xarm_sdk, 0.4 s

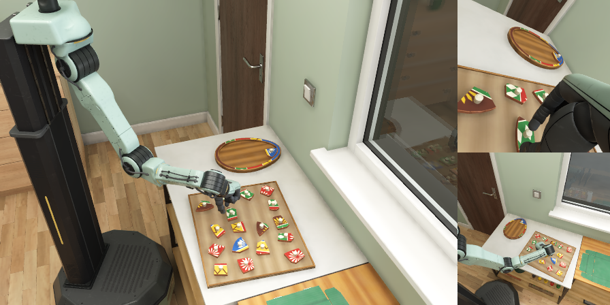R 593 -115 830, 1 1 -100, 29 96 1, 9, tips 19 36 148, 21 76 150, 8 52 89, -13 48 79. Base. Camera 762 -1345 2025, -10 79 -60, 99 11 -2
arm.set_servo_cartesian([593.2, -115.1, 830.4, 179.3, 0.5, 162.9])
arm.set_gripper_position(68)
arm.move_thumb(19.4, 36.1, 148.3)
arm.move_index(20.8, 76.4, 150.2)
arm.move_middle(8.2, 52.5, 89.3)
arm.move_ring(-13.4, 48.4, 79.2)
base.move(0.0, 0.0, 0.0)

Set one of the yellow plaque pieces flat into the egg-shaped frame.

arm.set_servo_cartesian([570.0, -179.8, 821.9, 179.7, 0.3, 172.0])
arm.set_gripper_position(69)
arm.move_thumb(19.5, 35.9, 148.4)
arm.move_index(20.2, 75.8, 150.1)
arm.move_middle(7.4, 52.3, 89.2)
arm.move_ring(-13.4, 48.2, 79.1)
